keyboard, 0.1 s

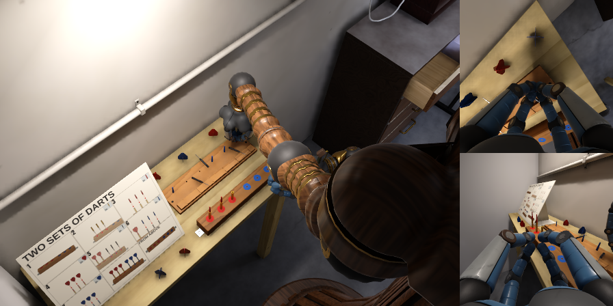R 188 1321 741, -94 2 -34, -23 71 67, 15, tips 0 -17 179, 17 0 179, 0 17 179, -17 0 179. L 70 1376 963, -1 100 4, 65 -2 76, 0, tips 0 8 180, 8 0 180, -1 -10 180, -10 0 180. Base. Camera 1431, 3 84 54, 100 -3 0

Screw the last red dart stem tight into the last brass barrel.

L> a1 r7 s9 q1
